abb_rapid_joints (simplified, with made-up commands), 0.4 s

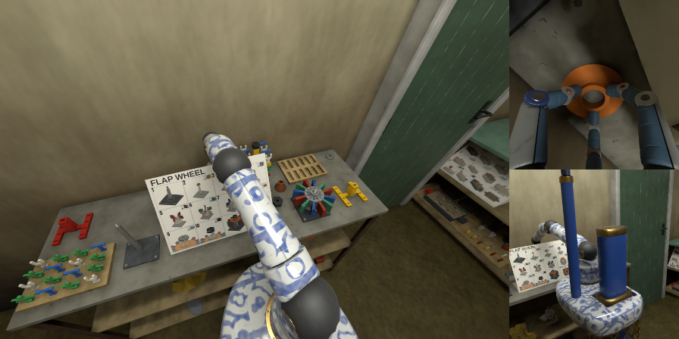R joints -16 63 -13 58 14 61 -116, 660 107 18, -2 1 -100, -49 87 2, 42, tips 0 -29 145, 24 14 145, -26 15 145. Torso joints 580. Base. Camera 17 127 746, 67 -21 -72, -30 -96 0
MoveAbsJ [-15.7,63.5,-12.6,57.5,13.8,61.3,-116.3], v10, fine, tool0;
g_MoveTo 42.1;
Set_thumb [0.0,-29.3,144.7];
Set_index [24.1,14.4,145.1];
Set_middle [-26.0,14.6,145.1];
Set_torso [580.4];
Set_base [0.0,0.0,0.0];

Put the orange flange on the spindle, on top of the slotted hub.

MoveAbsJ [-15.6,60.1,-12.5,57.4,13.1,64.8,-116.1], v80, fine, tool0;
g_MoveTo 27.5;
Set_thumb [0.0,-3.0,132.9];
Set_index [-8.6,-4.8,124.3];
Set_middle [7.7,-4.4,124.4];
Set_base [0.0,0.1,0.0];
